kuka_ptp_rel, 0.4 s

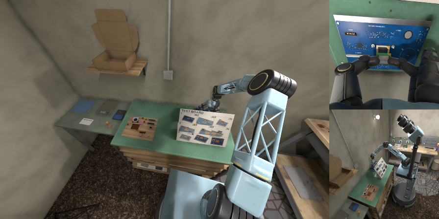R joints 15 58 21 82 -25 44 -83, 845 -26 891, 2 1 -100, -12 99 1, 18, tips 0 -23 158, 30 111 168, 0 19 160, -30 111 168. Torso joints 591. Base. Head 15 48. Camera 16 223 1741, 65 17 -74, 26 -97 0

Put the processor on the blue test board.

PTP_REL {A1 0.02, A2 0.19, A3 -0.04, A4 -0.10, A5 -0.04, A6 -0.10, A7 -0.05}
GRIP(3.8)
